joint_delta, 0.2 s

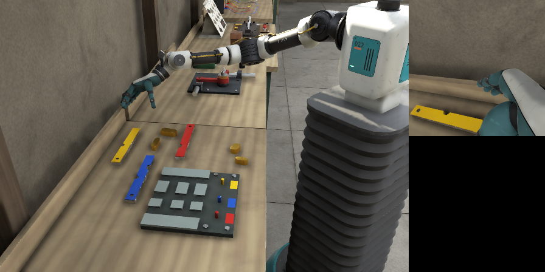R joints 11 62 73 80 -38 37, 525 -606 124, 52 52 -68, 71 -71 0, 96, tips 15 -12 123, 21 106 124, 4 106 125, -13 107 122, -28 104 102. Torso joints 404. Base. Camera 1086 571 723, -51 -70 -50, -80 60 -1

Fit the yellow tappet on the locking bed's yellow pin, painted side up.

R503498501490494505500t500501500i500499500m500499500r500499500l500499500 B500500500
